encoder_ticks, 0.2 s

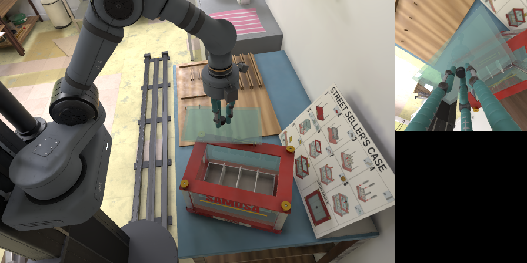R joints -64 56 33 100 -14 56 95, 502 201 251, -1 1 -100, 98 -20 -1, 27. Torso joints 880. Base. Camera 441 -345 875, -3 63 -77, 99 -8 -10
1318,2680,2422,3186,1889,2680,3129,27,880,0,0,2048

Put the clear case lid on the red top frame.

1370,2714,2416,3201,1886,2666,3093,1,880,0,0,2048
